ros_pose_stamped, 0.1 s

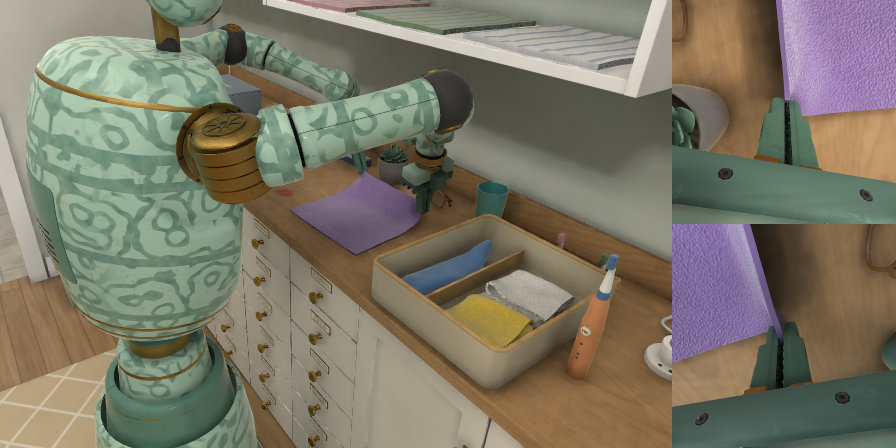R 591 -123 52, 13 13 -98, 99 -2 13, 3. L 591 103 64, 13 -31 -94, -93 29 -23, 2. Base. Camera -200 -855 600, 52 70 -49, 81 -58 3
right_pose: {position: {x: 0.5911, y: -0.1232, z: 0.0522}, orientation: {x: -0.709, y: -0.699, z: -0.093, w: 0.002}}
right_gripper: {position: 0.0026}
left_pose: {position: {x: 0.5906, y: 0.1035, z: 0.0644}, orientation: {x: 0.570, y: -0.803, z: 0.168, w: 0.037}}
left_gripper: {position: 0.0025}
base: {forward: 0.0000, left: 0.0000, turn_left: 0.000}

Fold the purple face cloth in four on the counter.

right_pose: {position: {x: 0.5841, y: -0.1240, z: 0.0599}, orientation: {x: -0.709, y: -0.699, z: -0.093, w: 0.002}}
right_gripper: {position: 0.0032}
left_pose: {position: {x: 0.5836, y: 0.1028, z: 0.0711}, orientation: {x: 0.567, y: -0.806, z: 0.167, w: 0.038}}
left_gripper: {position: 0.0032}
